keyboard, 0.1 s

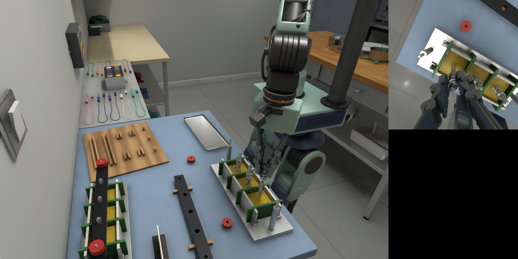R 178 422 501, -1 100 -2, -89 0 46, 16. Base. Camera 586, 0 53 85, 100 -1 0

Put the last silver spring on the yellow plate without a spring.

> f7 x3
